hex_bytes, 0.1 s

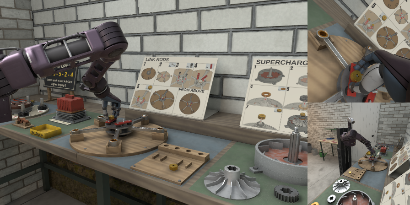R -187 293 1068, -1 100 -1, 61 1 79, 29, tips 12 18 105, 20 60 106, 5 59 105, -9 35 50, -19 34 45. Base. Camera 384, 0 22 98, 100 1 0

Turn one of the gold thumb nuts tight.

8047F88008097F45D0A5B8008008008008008008008008008008008008067F480D800800800
